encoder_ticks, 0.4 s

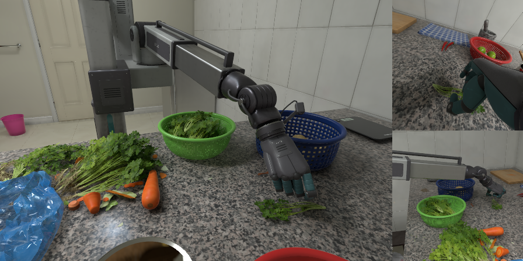R joints 80 80 262 -1 -38 34, 226 -851 51, 35 -10 -93, -29 -96 -1, 25, tips 16 18 106, 16 79 105, 7 36 87, -9 32 79, -18 33 70. Torso joints 666. Camera -130 -1164 375, 30 87 -39, 95 -33 0
2959,2954,262,2040,1617,2438,25,16,18,106,16,79,105,7,36,87,-9,32,79,-18,33,70,666

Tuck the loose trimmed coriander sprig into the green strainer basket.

2957,2951,264,2037,1620,2441,25,16,18,106,16,79,105,7,37,87,-9,31,78,-18,33,71,666
